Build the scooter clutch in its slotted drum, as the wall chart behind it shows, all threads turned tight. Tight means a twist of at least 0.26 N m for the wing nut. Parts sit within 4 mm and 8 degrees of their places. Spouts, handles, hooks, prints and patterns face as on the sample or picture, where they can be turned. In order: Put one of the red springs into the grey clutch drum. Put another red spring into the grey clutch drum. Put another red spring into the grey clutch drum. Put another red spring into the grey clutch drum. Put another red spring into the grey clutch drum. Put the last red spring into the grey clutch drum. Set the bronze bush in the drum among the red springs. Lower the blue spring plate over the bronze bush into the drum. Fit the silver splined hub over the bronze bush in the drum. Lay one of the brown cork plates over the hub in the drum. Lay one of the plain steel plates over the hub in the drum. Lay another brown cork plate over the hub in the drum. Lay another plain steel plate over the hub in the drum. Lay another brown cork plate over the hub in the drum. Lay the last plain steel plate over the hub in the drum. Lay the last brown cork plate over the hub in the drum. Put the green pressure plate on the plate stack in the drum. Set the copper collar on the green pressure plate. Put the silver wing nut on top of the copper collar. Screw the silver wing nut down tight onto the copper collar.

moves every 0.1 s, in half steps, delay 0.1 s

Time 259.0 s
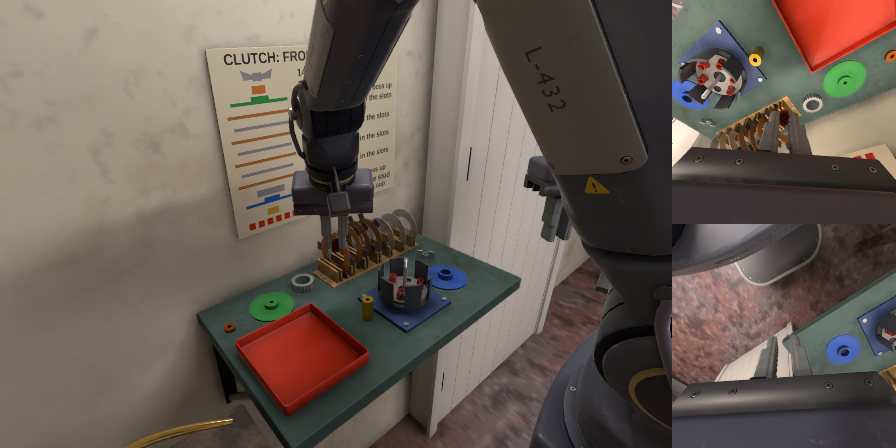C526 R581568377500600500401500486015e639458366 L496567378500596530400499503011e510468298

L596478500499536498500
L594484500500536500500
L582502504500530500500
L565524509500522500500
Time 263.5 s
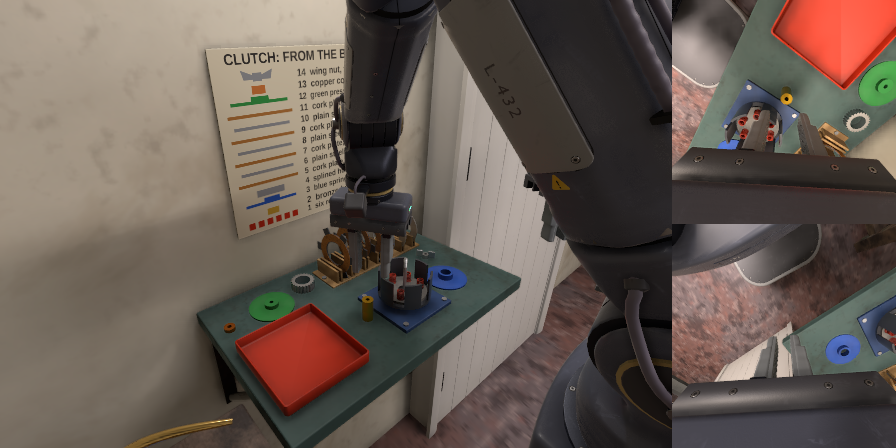C526 R581568377500600500401500486015e639458366 L506579370500600501407500537035e507471308

L499514496
L502506499
hold
hold
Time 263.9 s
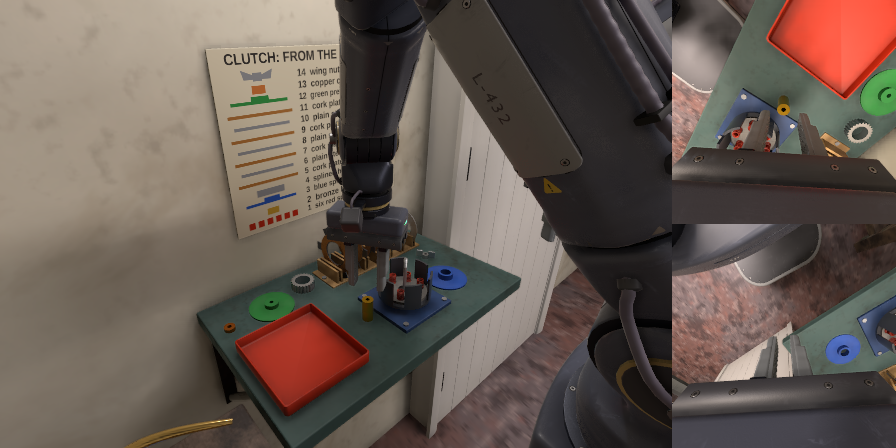C526 R581568377500600500401500486015e639458366 L505582369500600501407500537035e506472309

hold
L502514499498500501500
L502530499
L502538499
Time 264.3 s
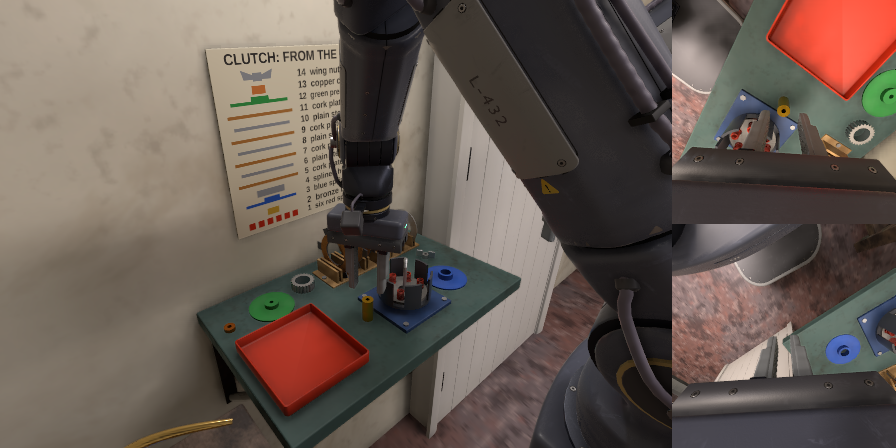C526 R581568377500600500401500486015e639458366 L505585369500600500407500537035e505473312

L501536498500498500500
L501530498
L502520499
L502510499
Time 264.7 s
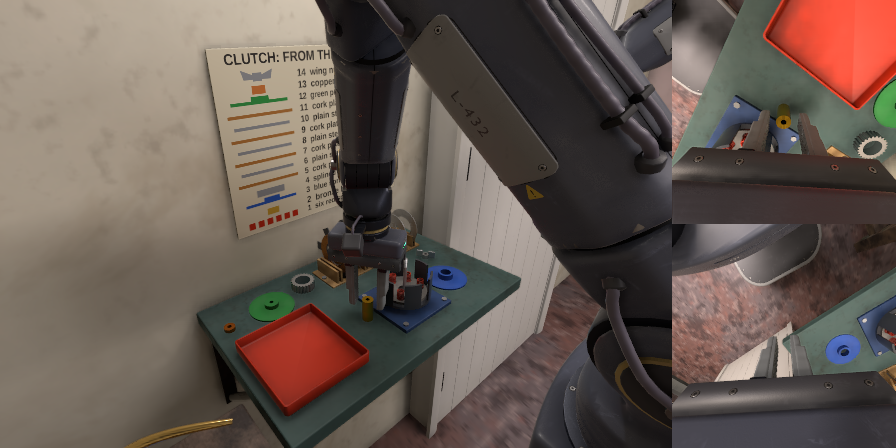C526 R581568377500600500401500486015e639458366 L505591369500600500407500537035e504475315

hold
hold
L502498499500500500465
hold
hold
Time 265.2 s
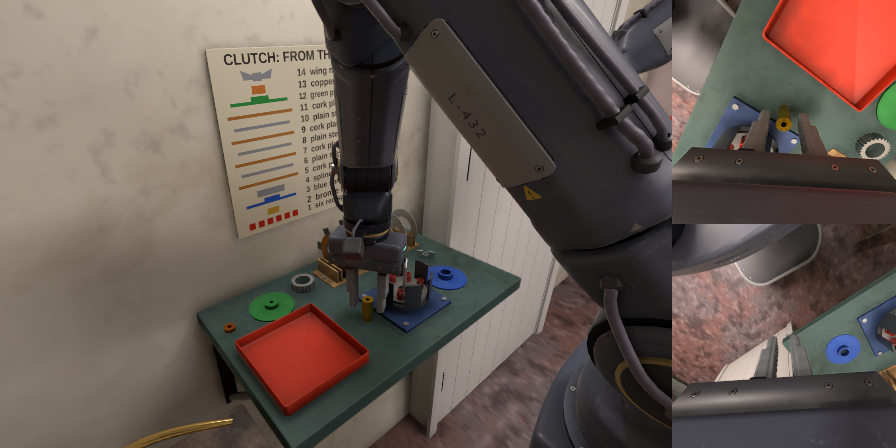C526 R581568377500600500401500486015e639458366 L505592369500600500407500537025e503476316

hold
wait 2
L501496498
L502486499
L502470499
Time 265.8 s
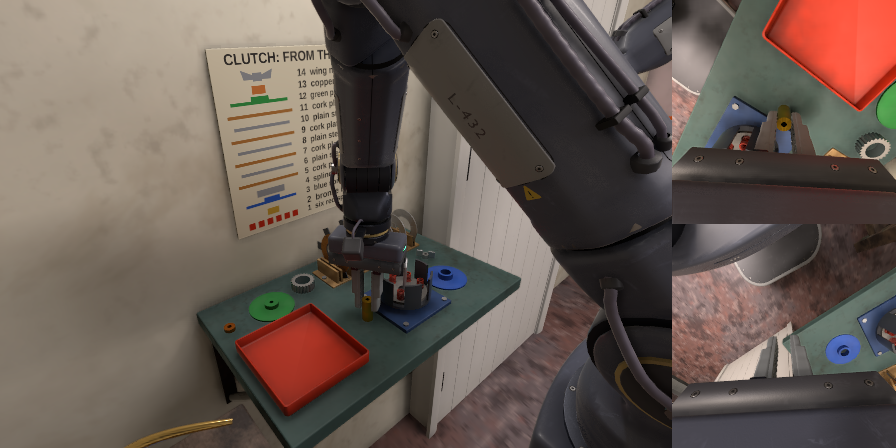C526 R581568377500600500401500486015e639458366 L505592369500600499407500537016e503476315

L502446499
L504424501
L515410508
L530412517
